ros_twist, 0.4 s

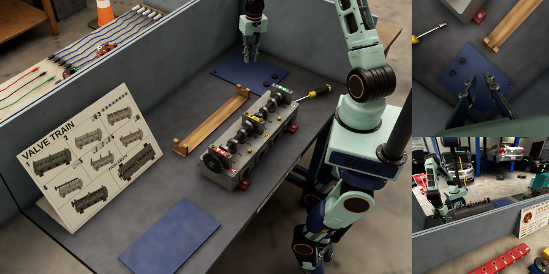R 478 -302 137, -1 2 -100, 77 64 0, 21. Base. Camera 159 1109 1140, 24 -65 -72, -94 -34 0

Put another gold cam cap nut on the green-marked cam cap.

twist: {linear: {x: 0.051, y: -0.220, z: -0.070}, angular: {x: 0.00, y: -0.01, z: 0.95}}
gripper: {position: 0.021}
cmd_vel: {linear: {x: 0.000, y: 0.000}, angular: {z: 0.000}}
